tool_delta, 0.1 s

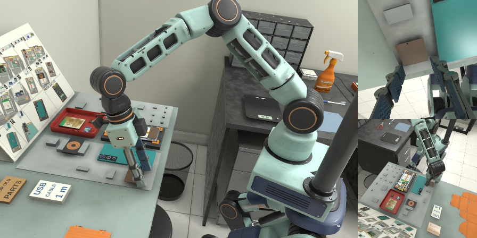R -35 591 616, 34 94 -4, 12 0 99, 53. Base. Camera 1444, 6 55 83, 99 -11 0

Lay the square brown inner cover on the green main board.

R500500500500500500483 B500500500
